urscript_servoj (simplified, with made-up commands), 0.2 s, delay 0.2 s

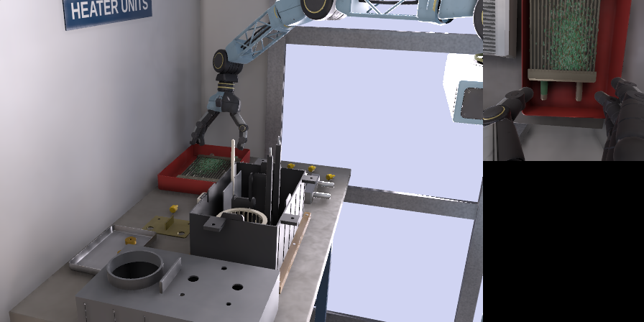R joints 30 84 2 41 11 63 -38, 849 -372 86, 0 25 -97, 100 5 1, 117, tips 0 -70 175, 30 95 176, 0 71 178, -30 95 176. Torso joints 656. Base. Camera 276 1221 651, 28 -89 -35, -95 -30 2
servoj([0.5234, 1.4720, 0.0433, 0.7076, 0.1937, 1.0978, -0.6694])
rq_move(59)
set_thumb([0.000, -0.070, 0.175])
set_index([0.030, 0.095, 0.176])
set_middle([0.000, 0.071, 0.178])
set_ring([-0.030, 0.095, 0.176])
set_torso([0.656])
set_base([0.000, 0.000, 0.0000])

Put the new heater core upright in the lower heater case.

servoj([0.5394, 1.3162, 0.0340, 1.0266, 0.2718, 0.8824, -0.5068])
rq_move(0)
set_thumb([0.000, -0.090, 0.176])
set_index([0.030, 0.124, 0.157])
set_middle([0.000, 0.088, 0.178])
set_ring([-0.030, 0.124, 0.157])
set_base([0.000, 0.000, 0.0001])
